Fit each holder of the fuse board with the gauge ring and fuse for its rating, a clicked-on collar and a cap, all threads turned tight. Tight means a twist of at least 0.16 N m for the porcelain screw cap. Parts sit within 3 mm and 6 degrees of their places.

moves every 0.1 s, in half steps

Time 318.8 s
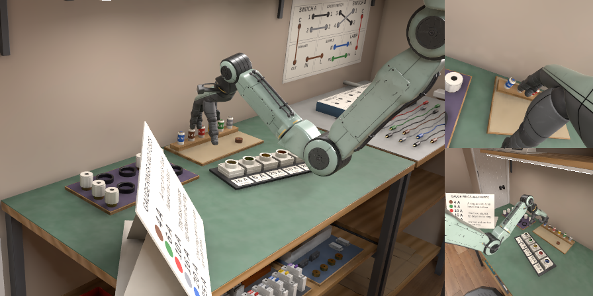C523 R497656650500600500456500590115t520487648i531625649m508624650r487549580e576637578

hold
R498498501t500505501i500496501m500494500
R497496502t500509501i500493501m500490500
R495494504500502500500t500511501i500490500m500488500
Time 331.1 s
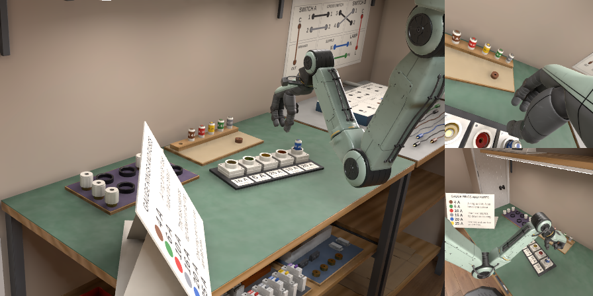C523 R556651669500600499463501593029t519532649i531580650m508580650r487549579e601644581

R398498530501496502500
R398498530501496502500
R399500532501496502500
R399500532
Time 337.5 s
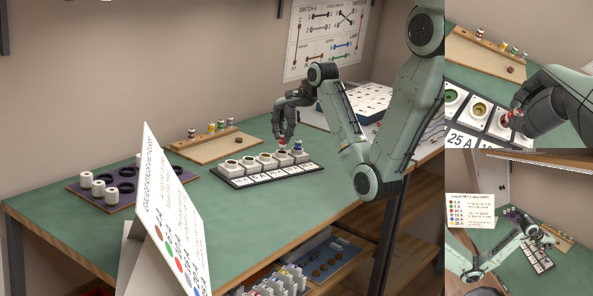C523 R558657655500600500457500590012t520540649i531572650m508571650r486551568e607649567

R499530496
R500528497
R503524500
R504518502
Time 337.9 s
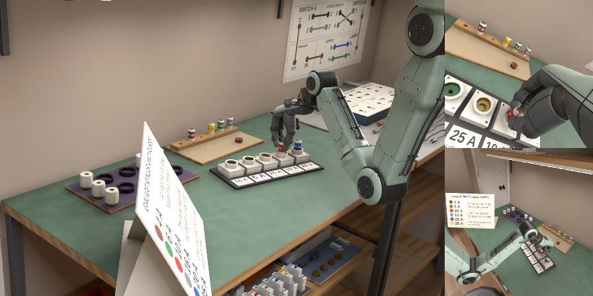C523 R558663655500600500457500590012t520540649i531572650m508571650r486551568e609650564

R502510499
hold
R500500500
hold
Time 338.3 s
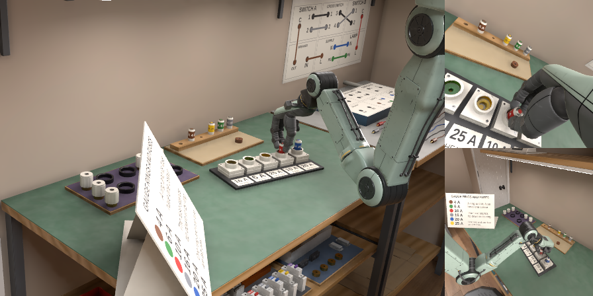C523 R559664655500600500457500590012t520540649i531572650m508571650r486551568e609650563

hold
R500500503
hold
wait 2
Rt500505499i500498499m500497499
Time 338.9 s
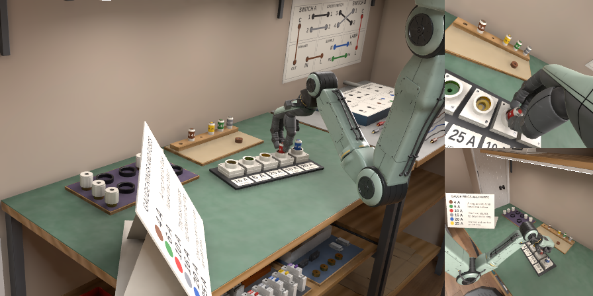C523 R558664655500600500457500590012t520540649i531572650m508571650r486551568e609650564

Rt500499500i500499500m500499500
Ri500501500m500501500
hold
Rt500500499i500502500m500502500
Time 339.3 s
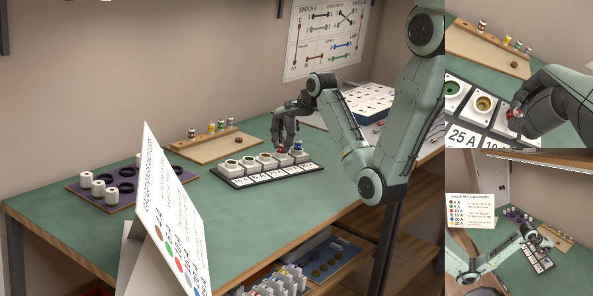C523 R558664655500600500457500590015t519538649i531573650m508572651r486551568e609650564

Rt500499500i500502500
Rt500495500i500505500m500506500r500500501
Rt500493500i500507500m500508499r500498505
Rt500495500i500505500r500499506
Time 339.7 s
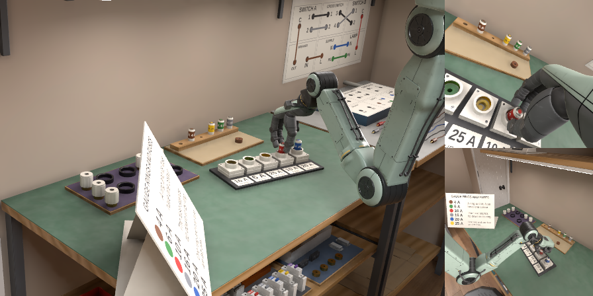C523 R558664655500600500457500590027t519533649i531579650m508579650r486550571e609650564

Rt500498500m500503500r501499506
Rr501499506
Rr501499505
Rr500499504
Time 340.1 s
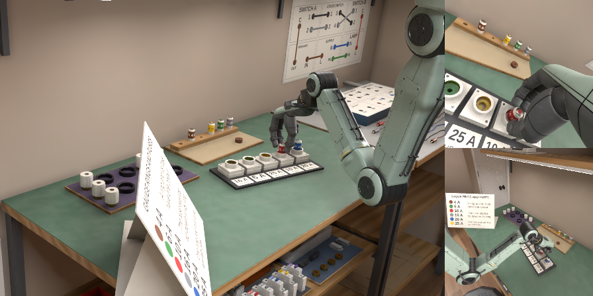C523 R558664655500600500457500590030t519532649i531580650m508581650r487549578e609650564

hold
R500490500
R500472500
R500464500
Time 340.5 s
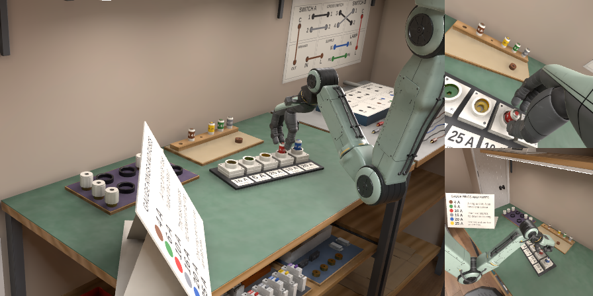C523 R559660655500600500457500590029t519532649i531580650m508581650r487548579e608649565

R500470500
R489470508500498500500
R469460523
R448464541500498500500
